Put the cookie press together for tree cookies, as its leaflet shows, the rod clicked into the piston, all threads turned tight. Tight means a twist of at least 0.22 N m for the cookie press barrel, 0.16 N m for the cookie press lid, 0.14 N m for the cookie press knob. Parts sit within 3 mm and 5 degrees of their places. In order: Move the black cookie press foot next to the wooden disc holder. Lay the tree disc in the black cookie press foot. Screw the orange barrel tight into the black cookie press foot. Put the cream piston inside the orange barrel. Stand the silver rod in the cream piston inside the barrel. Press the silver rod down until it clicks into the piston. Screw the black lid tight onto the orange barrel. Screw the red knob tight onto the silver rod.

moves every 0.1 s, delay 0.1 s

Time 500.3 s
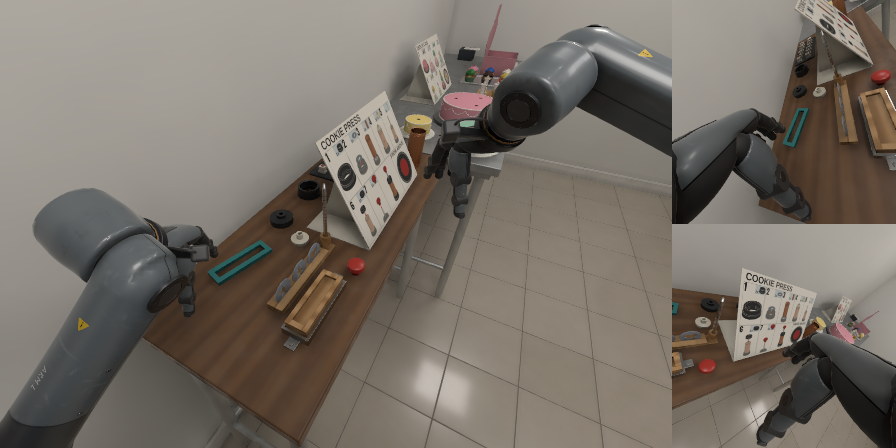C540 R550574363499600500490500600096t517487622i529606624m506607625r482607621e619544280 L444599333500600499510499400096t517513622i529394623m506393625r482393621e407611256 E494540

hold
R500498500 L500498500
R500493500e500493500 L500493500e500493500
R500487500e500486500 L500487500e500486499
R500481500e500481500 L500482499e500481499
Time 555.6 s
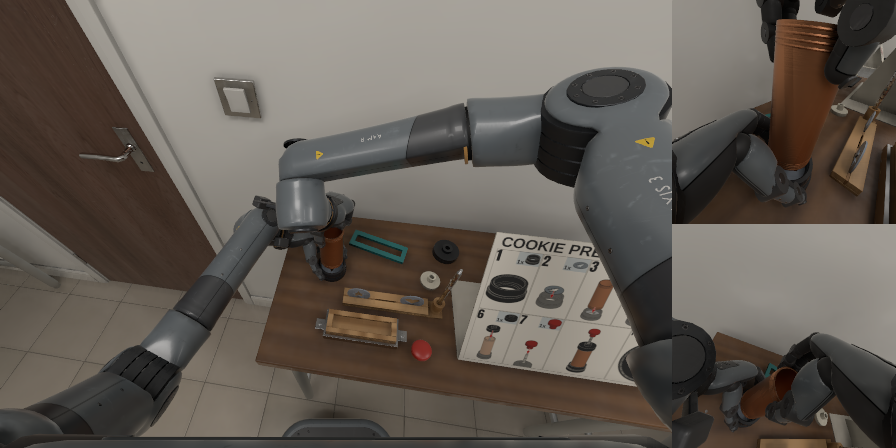C553 R499634349500600500549500587047t517511624i526572625m506575625r487542557e565545315 L499670349551574457435500424063t517499624i526421625m506417625r486457556e434616269 E500553

R498505500499500498500
R499507500
R500507500
R501507500
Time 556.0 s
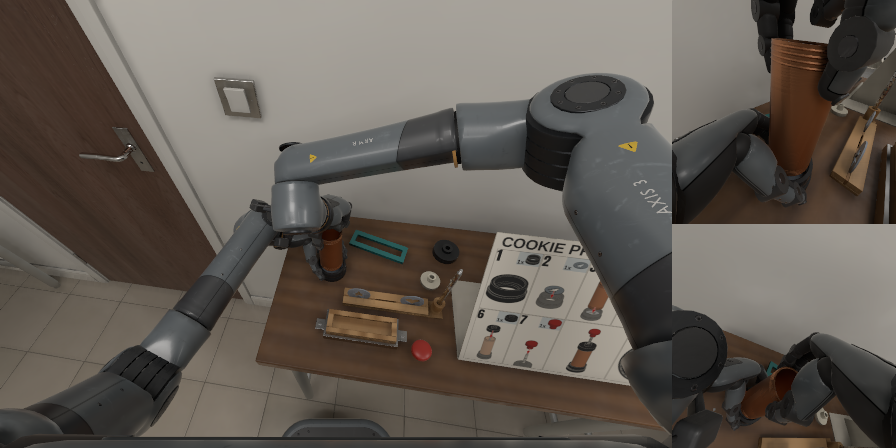C553 R498636350503600498549500587047t517511624i526572625m506575625r487542557e562547315 L499670348551574457435500424063t517499624i526421625m506417625r486457556e434616269 E500553

R500507500
R500506500
R500504500
hold
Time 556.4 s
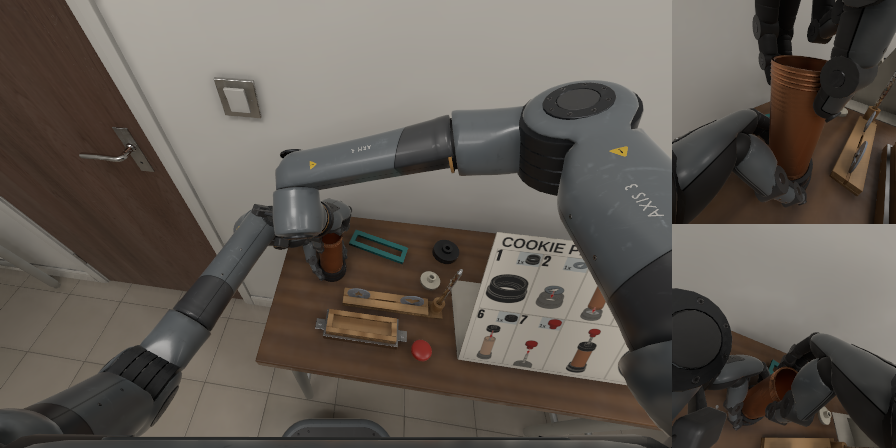C553 R498639349503600498549500587047t517511624i526572625m506575625r487542557e562548315 L499670348551574457435500424063t517499624i526421625m506417625r486457556e434616269 E500553

hold
hold
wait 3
R500499499
hold
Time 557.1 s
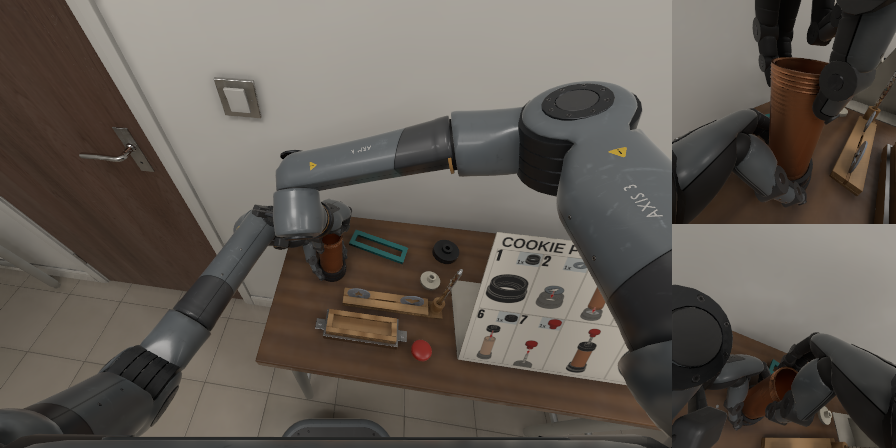C553 R498639349503600498549500587047t517511624i526572625m506575625r487542557e562548315 L499670348551574457435500424063t517499624i526421625m506417625r486457556e434616269 E500553

hold
hold
R500501500
R500503500
hold
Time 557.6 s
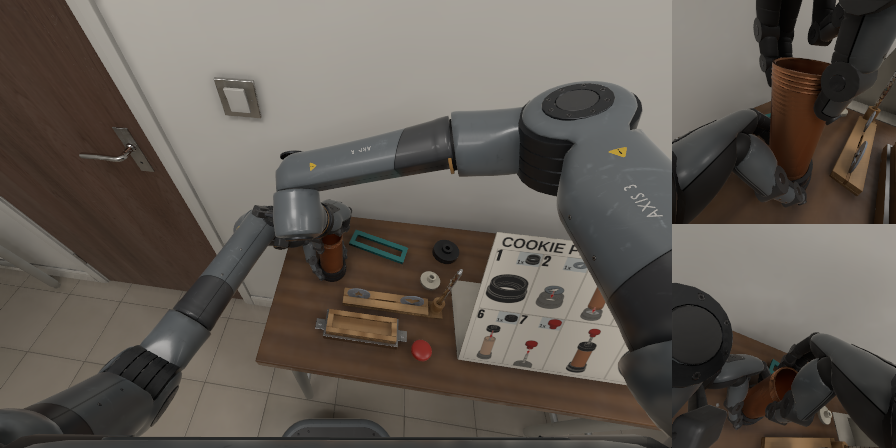C553 R498640349503600498549500587047t517511624i526572625m506575625r487542557e562548315 L499670348551574457435500424063t517499624i526421625m506417625r486457556e434616269 E500553

hold
R500501500500513500500
R500501501500529500500
R501501501500543500500
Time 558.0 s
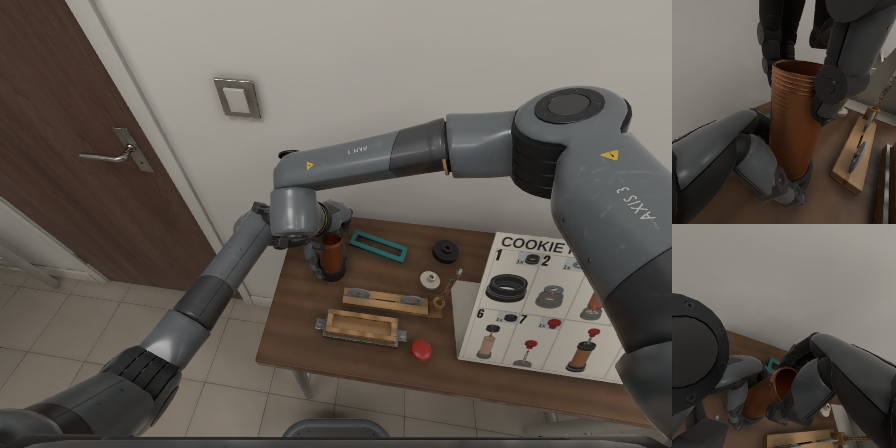C553 R498640350502600498560500580047t516511624i526572625m506575625r487542557e560550316 L499670349551574457435500424063t516499624i526421625m506418624r486457556e433616269 E500553

R502501501500553500500
R502501500500558500500
R503501498500560500500e473520494
R503501498501559500500
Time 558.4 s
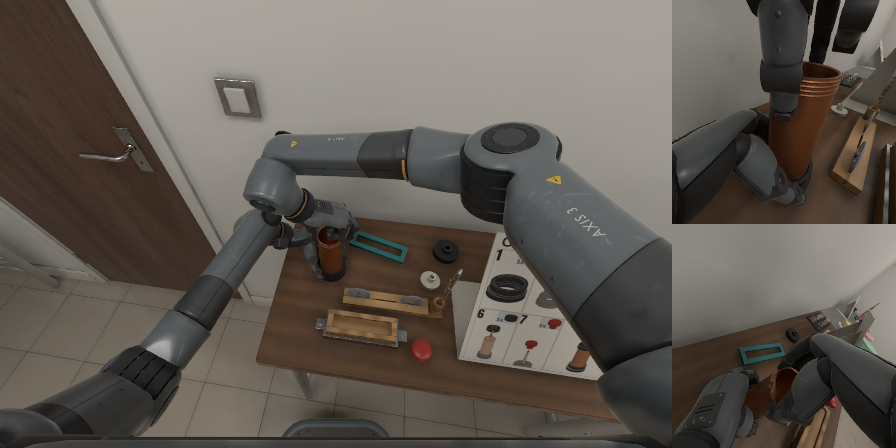C553 R500640350500600497599500514047t516511624i526573625m506575625r487542557e549559314 L499670349551574457435500424063t516499624i526421625m506418624r486457556e434616269 E500553

R501501498501559500500
R501501497500558500500
R501501497500558500500
R501501497500559501500
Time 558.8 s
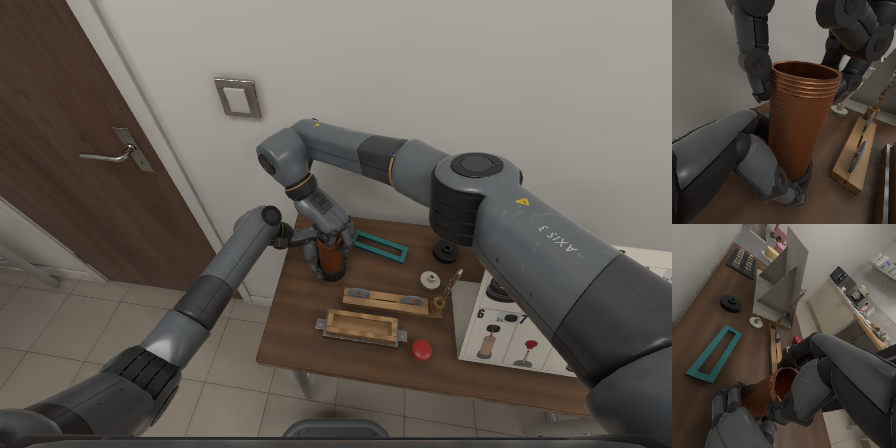C553 R501640349498600498573500431047t516511624i526573625m506575625r487542557e542566312 L499670349551574457435500424063t516499624i526421625m506418624r486457556e434616269 E500553

R500501497500559501500
R500501497500559500500
R499501497500558500500 Lt501479500m500509499
R498501497501558500500
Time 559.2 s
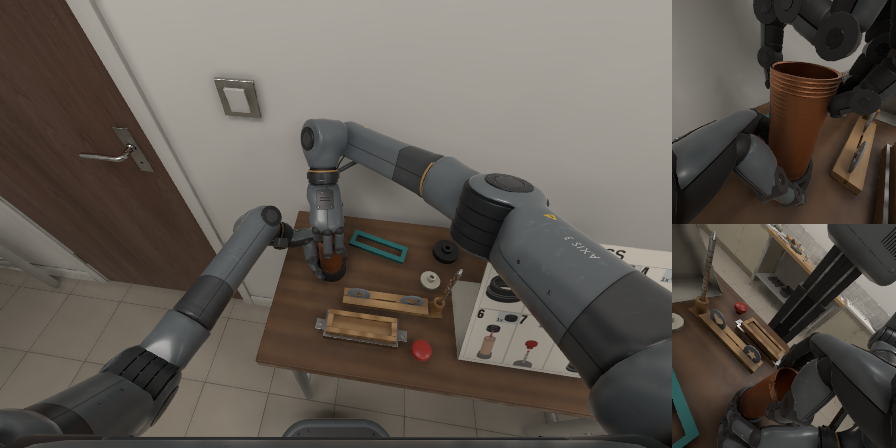C553 R500640347497600501492500400047t517511624i526572625m506575625r487542557e551573311 L499670349551574457435500424063t516499624i526421625m506418624r486457556e434616269 E500553

R498500497501558500500e556526482
R497500498500559501500
R496500499500559501500
R496501499500558501500
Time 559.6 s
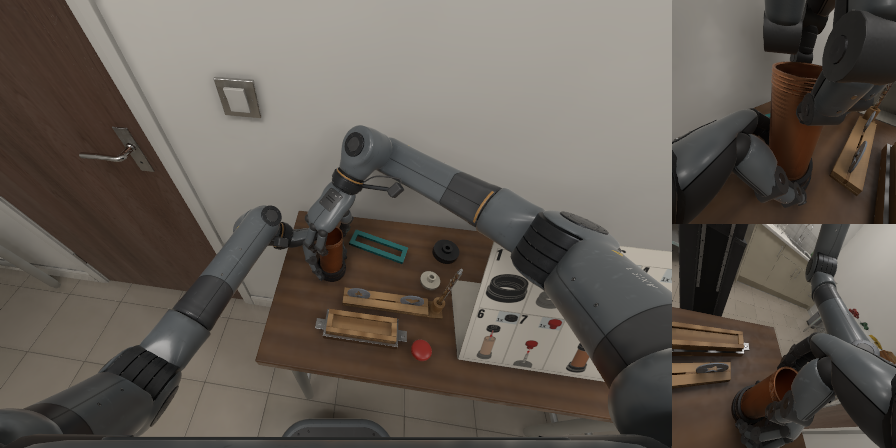C553 R499640347499600503418501443047t517511624i526572625m506575625r487542557e575583304 L499670348551574456435500424063t517499624i526421625m506418625r486457556e433616269 E500553

R496501499501558501500
R496501500501556500500e531502480
R496501501500552501500e515514479 L500501500
R497500502500537501500e505518482
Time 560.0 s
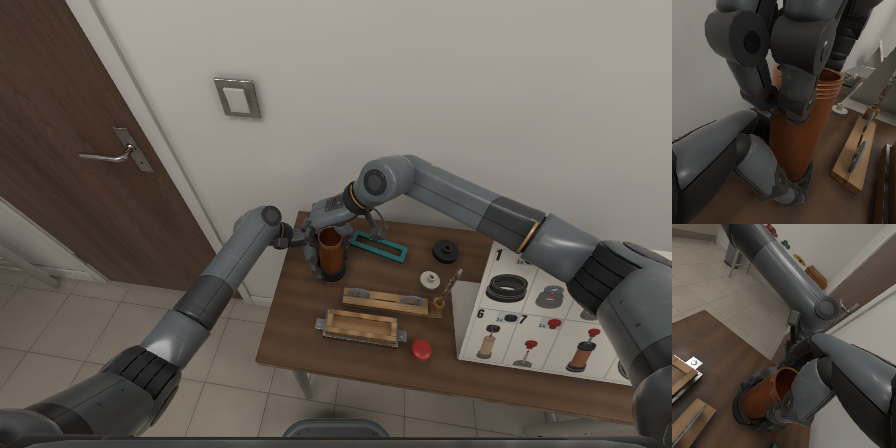C553 R498641347501600503403501524046t516511624i526572625m506575625r487542557e591587294 L499670348551574457435500424063t517499624i526421625m506417625r486457556e433616269 E500553

R499500501501515500500
R499500501
hold
R499500500500500500500
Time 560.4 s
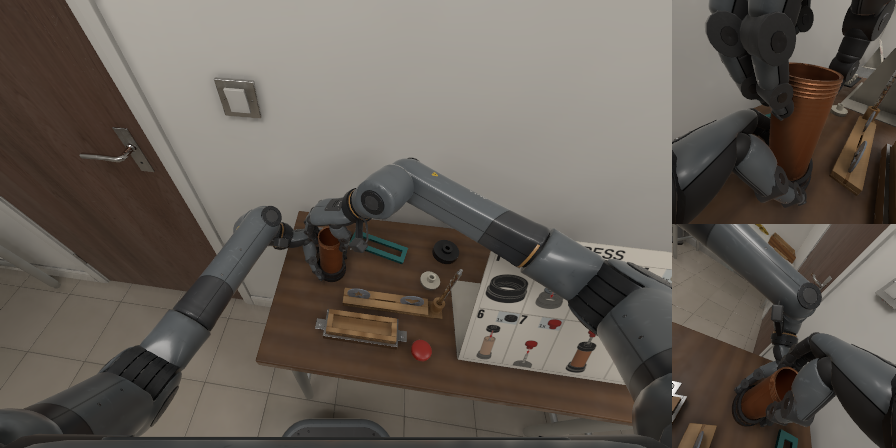C553 R498641347501600502411500545046t516511624i526572625m506575625r487542557e593591289 L499670348551574457435500424063t517499624i526421625m506418625r486457556e434616269 E500553

hold
R500500500t502515499i499493499m500493499
R502500502499498501500t501504500i500498500m500498500
R503500503498495501500t500499500i500501500m500501500
R502500502498489501500t500499500i500501500
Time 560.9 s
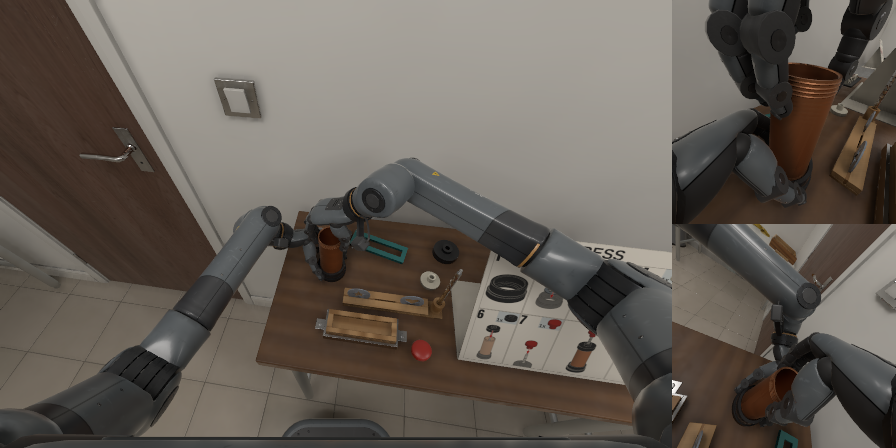C553 R498641348500600501410500544048t517510624i526573625m506575625r487542557e593591289 L499670348551574457435500424063t517499624i526421625m506417625r486457556e434616269 E500553

R501500500499480500500t499498500i500502500m500502500
R501500500500465500500t499498500i500502500m500503500
R501500499500453500500t499496500i501508500m500508500r500499502
R501500500499448500500t500498500i501508500r500499505
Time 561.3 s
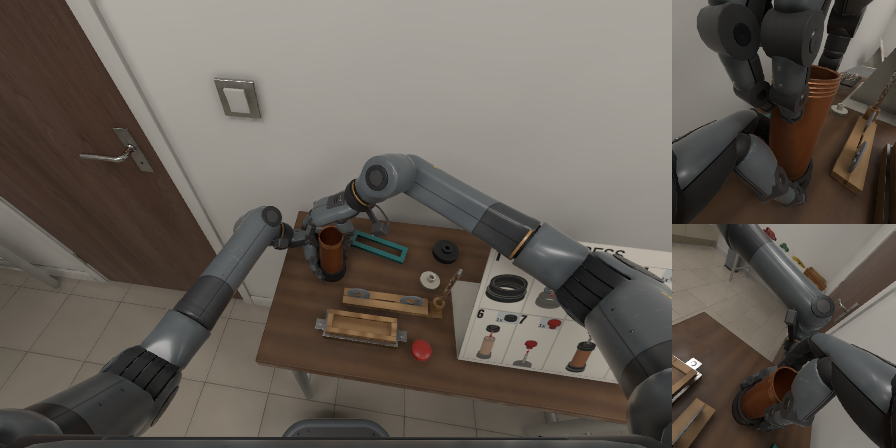C553 R499641348500600500400500505054t516507624i526576625m506579625r487542557e589591292 L499670349551574457435500424063t517499624i526421625m506417625r486457556e434616269 E500553

R500500500500446500500t501501500m500504500r500499505e459490526
R500500500500445500500t501504500r500499506
R501500500500445499500r500499505
R501500501500445499500t500503500
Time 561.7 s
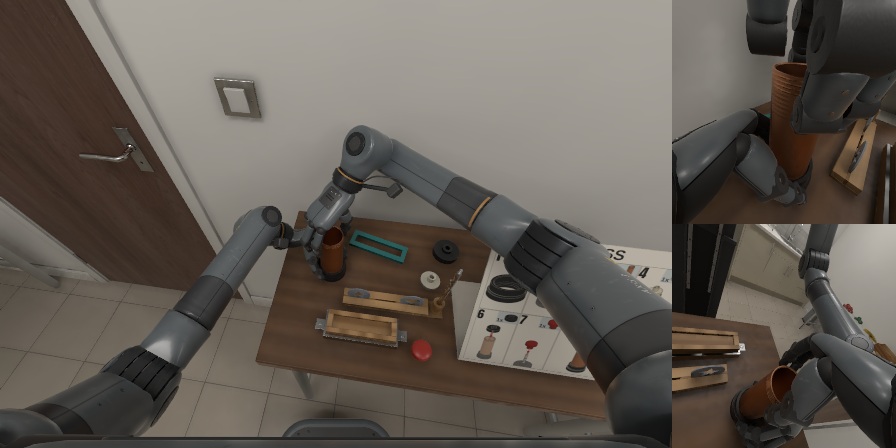C553 R499641347499600500428499431060t517507624i527583625m506584625r487540564e573586302 L499670348551574457435500424063t517499624i526421625m506417625r486457556e434616269 E500553

R500500501500446499500t500503500r500500502
R500500500500446499500t500503500
R501500500500446499500t500503500
R501500501500446499500
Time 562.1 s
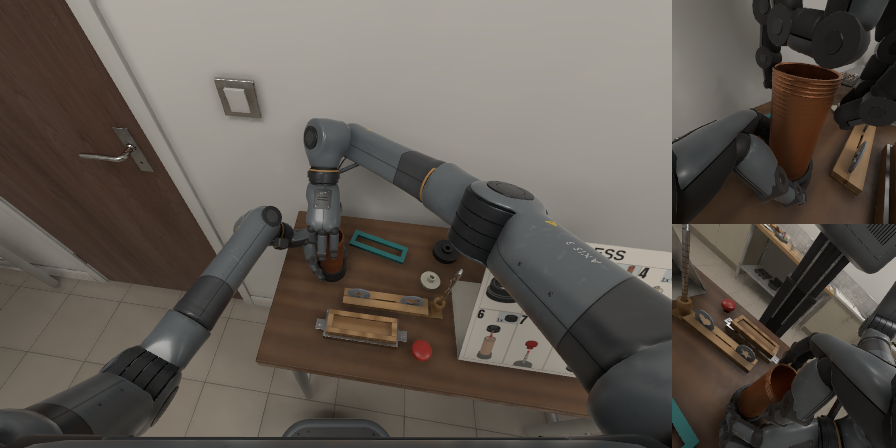C553 R499641347499600500500500400058t517509624i527583625m506584625r487540566e552576309 L499670348551574457435500424063t517499624i526421625m506417625r486457556e434616269 E500553

R501500502501445499500t500503500
R501500502501445499500e488480504
R501501501501445499500t500501500
R502501501500446499500t500499500
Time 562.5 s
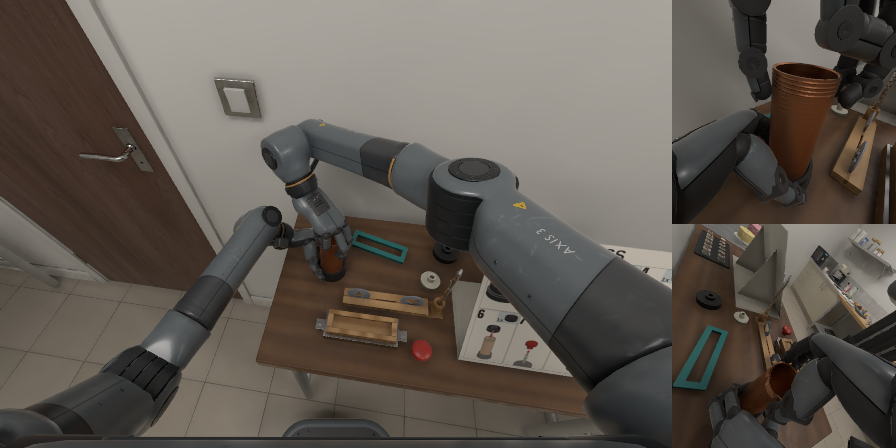C553 R499640348499600500574501433056t517512624i527583625m506584625r487540566e541568311 L499670348551574457435500424063t517499624i526421625m506417625r486457556e434616269 E500553

R501500501500446499500
R501500502500447499500
R500500501500446500500
R499500501500446500500
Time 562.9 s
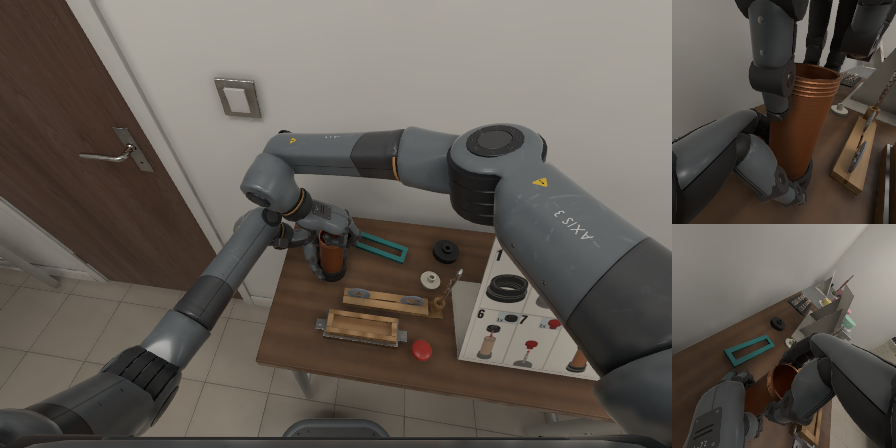C553 R500640348500600500600500508057t517511624i527583625m506584625r487540566e546559314 L499670348551574457435500424063t517499624i526421625m506417625r486457556e434616269 E500553

R499500500499446500500
R499500500499447500500
R499500500500452500500
R499500499500471500500
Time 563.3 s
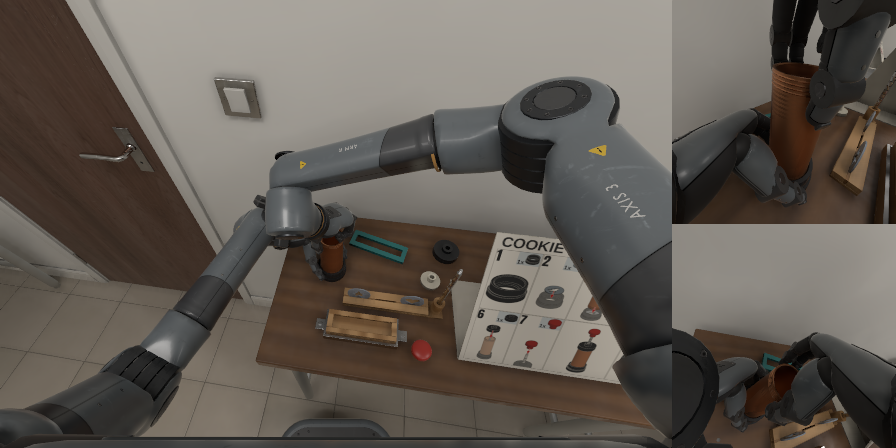C553 R499640349500600500562500578057t517511624i527583625m506584625r487540566e557548316 L499670348551574457435500424063t517499624i526421625m506417625r486457556e434616269 E500553

hold
hold
hold
hold
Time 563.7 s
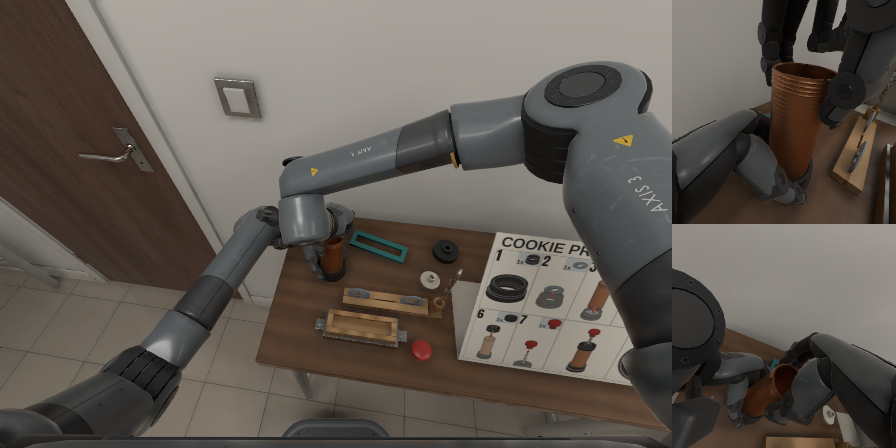C553 R499640348500600500548500588057t517511624i527583625m506584625r487540566e561544315 L499670348551574457435500424063t517499624i526421625m506417625r486457556e434616269 E500553

R500500500500502500500t500503500i500497500m500496500
R500500500500503500500t500505500i500496500m500495500
R500500500500503500500i500496500m500494500
R500500500500503500500t500499500i500495500m500499500
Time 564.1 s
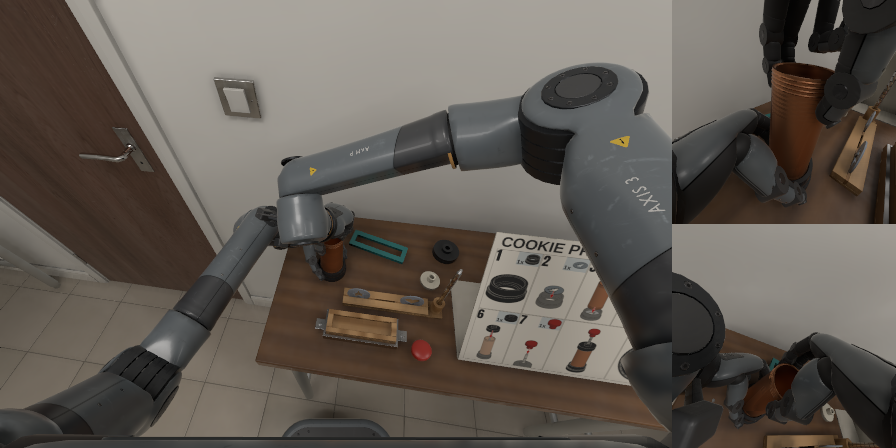C553 R499640348500600500551500586051t517513624i527580625m506581625r487540566e560544315 L499670348551574457435500424063t517499624i526421625m506417625r486457556e434616269 E500553

R500500500500504500500t500499500i500495500
R500500500500508500500t500501500i500499500m500498499
R500500500500519500500t501510499i500497499m500494498r500500499
R500501500500532500500t501518498i500493499m500491498r500500497
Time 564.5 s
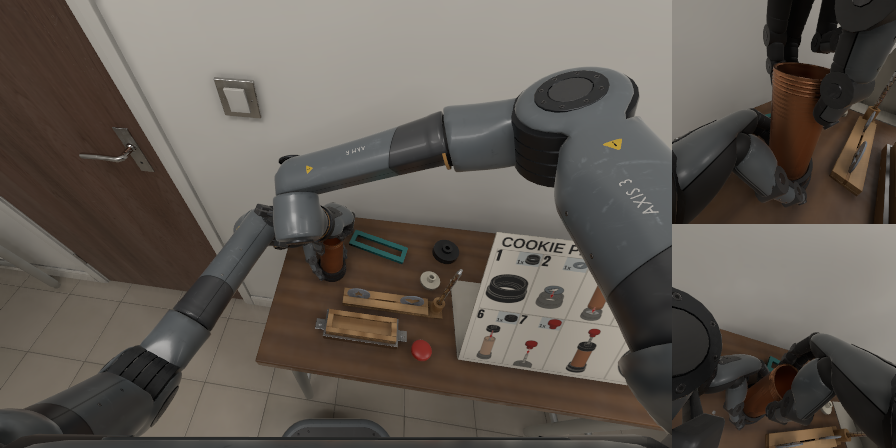C553 R499640349500600500560500580051t517512624i526578625m506580625r487540566e559545316 L499670348551574457435500424063t517499624i526421625m506417625r486457556e434616269 E500553

R501501500500545500500t502523496i499490498m500489497
R501500500500553500500r500500497
R500501499500556500500t502522496i499488498m500488497r500500497
R500500499500556500500r500500497
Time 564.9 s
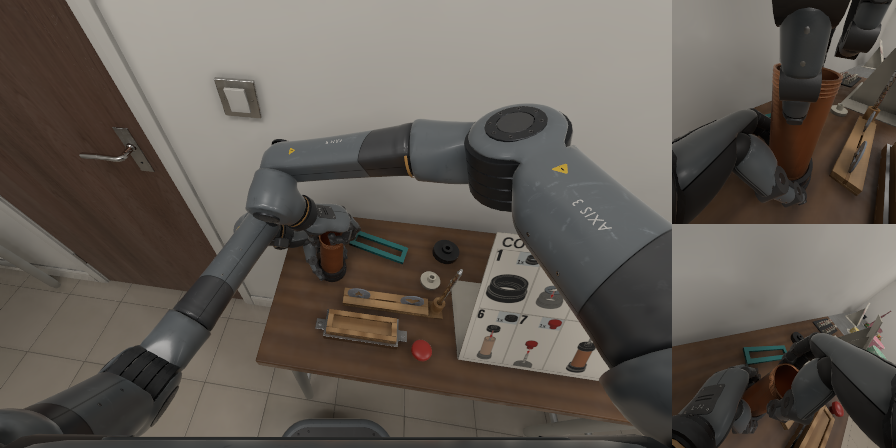C553 R500641348500600500597500523047t517515623i526578625m506579624r487540563e550554315 L500670348551574457435500424063t517499624i526421625m506417625r486457556e434616269 E500553

R501500498500557500500r500500497
R501501499500557500500
R500501499501556500500m500488498r500501497
R500501499501556500500
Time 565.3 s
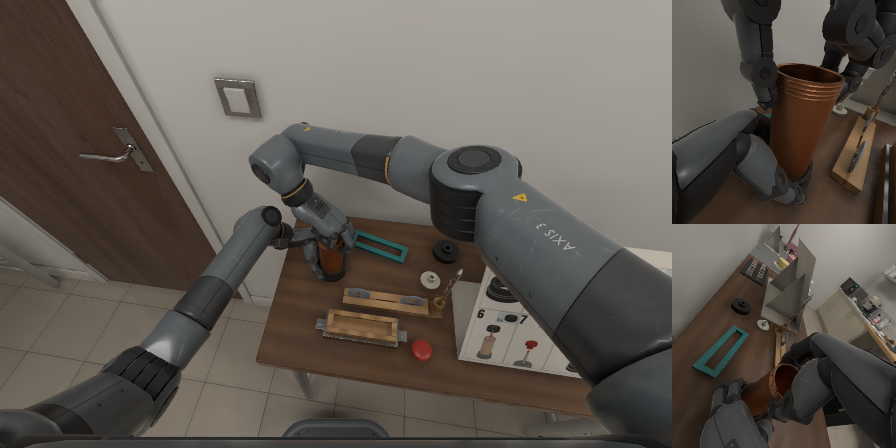C553 R500641348500600500581500441047t517515624i526577625m506579624r487540560e541564312 L499670348551574457435500424063t517499624i526421625m506417625r486457556e434616269 E500553

R499501499500556500500
R499501499500556500500r500501499
R500501499501556500500
R500501500501557501500
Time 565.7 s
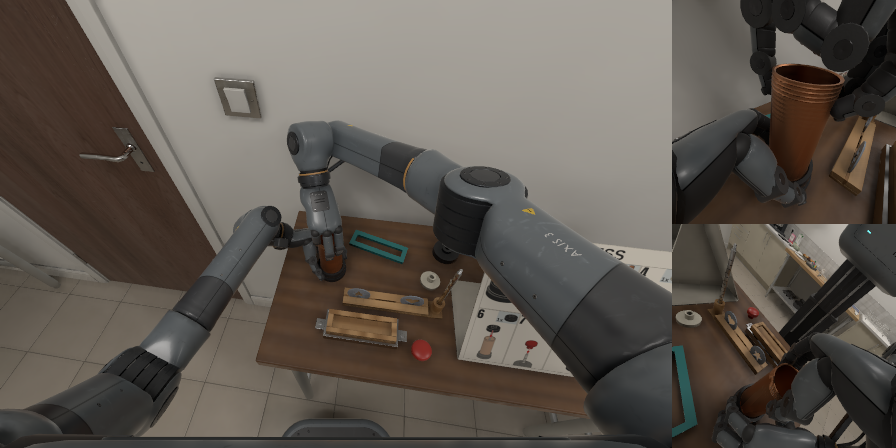C553 R499641348501600500508500400047t517514623i526577625m506577625r487542557e545571311 L499670348552574457435501424063t517499624i526422625m506418625r486457556e434616269 E500553

R499501500501557501500
R498501500501557501500e557523485
R498501499501557501500
R498501500501557501500
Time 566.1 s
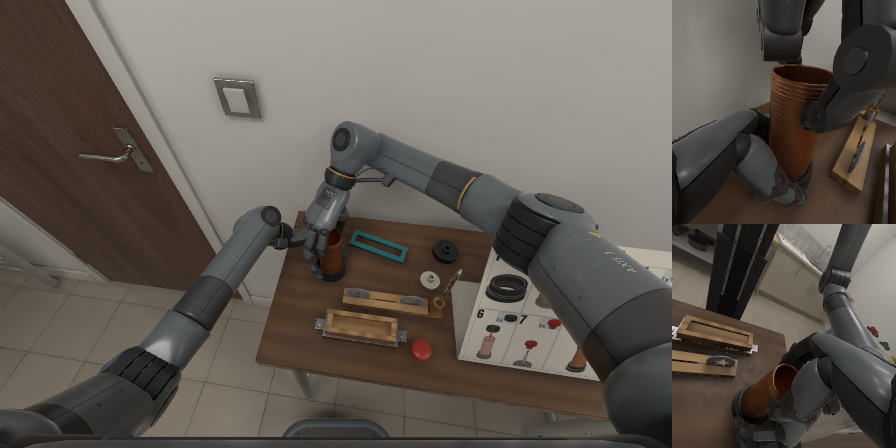C553 R499641348501600500430500429047t517513623i526576625m506577625r487542557e567579308 L499670348551574457435500424063t517499624i526422625m506418625r486457556e433616269 E500553

R498501500501557500500i499491498m500491497r500501499
R498502500501557500500
R498501501501553501500e535499481
R498501500502550501500e524505482
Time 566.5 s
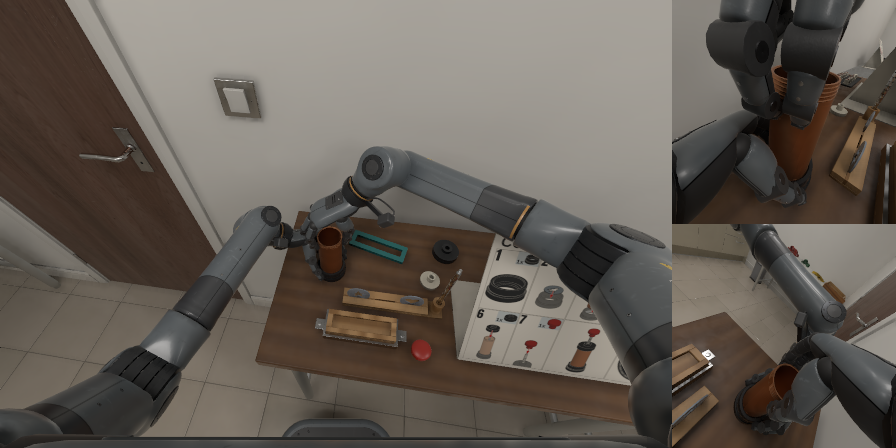C553 R499641348501600499400501506047t516513623i526576624m506577624r486543556e588583298 L499670349551574457435500424063t517499624i526422625m506418625r486457556e433616269 E500553

R498501501502536501500e512510485
R499500501502516501500
R499500501
hold
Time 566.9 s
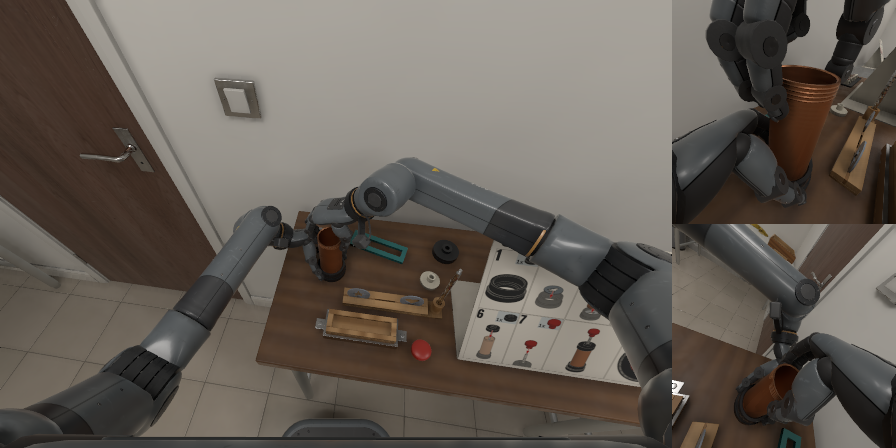C552 R499642348500600499411500546047t516514623i526576624m506578624r486543556e594585293 L499670349551574457435500424063t517499624i526421625m506418625r486457556e434616269 E500553

Rt503522497i499491499m500491499
Rt501510499i500496500m500495500
R499500500501498500500t500499500i500500499m500499500
R499500500501492500500i500501500m500501500
R499500500500486500500t500499500i500502500m500502499
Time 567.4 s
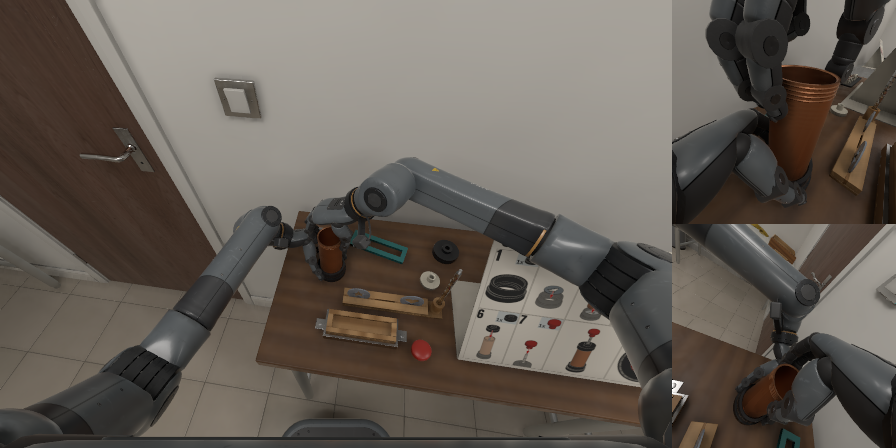C553 R499641348500600500411500545049t516512623i526577624m506578625r486543556e594585293 L499670349551574457435500424063t517499624i526421625m506418625r486457556e434616269 E500553

R500500500500474500500t500499500i500503500m500503499
R500499500500460500500t500498500i500503500m500503500
R500499500500451500500t500498500i500503500
R500500500500447500500
